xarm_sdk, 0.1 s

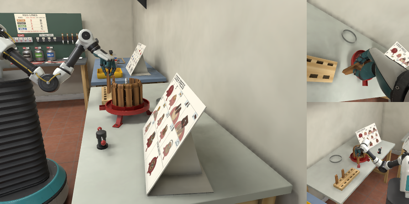R 533 -400 203, 0 1 -100, 79 -61 0, 10, tips 15 34 124, 23 59 125, 7 58 125, -11 42 56, -22 42 51. Base. Camera 93 -1559 454, 51 80 -33, 84 -54 0
arm.set_servo_cartesian([533.1, -399.6, 202.6, -179.8, -0.3, 52.2])
arm.set_gripper_position(86)
arm.move_thumb(15.2, 33.9, 123.8)
arm.move_index(23.4, 58.8, 125.3)
arm.move_middle(6.7, 58.2, 125.2)
arm.move_ring(-10.5, 42.3, 56.0)
arm.move_little(-22.0, 41.6, 51.4)
base.move(0.0, 0.0, 0.0)

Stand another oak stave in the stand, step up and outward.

arm.set_servo_cartesian([521.8, -456.6, 202.5, -180.1, 0.0, 46.7])
arm.set_gripper_position(0)
arm.move_thumb(16.0, 44.7, 120.4)
arm.move_index(22.9, 54.7, 123.4)
arm.move_middle(6.4, 52.9, 122.5)
arm.move_ring(-10.8, 42.6, 55.6)
arm.move_little(-21.2, 40.7, 52.2)
base.move(0.1, 0.1, 0.0)
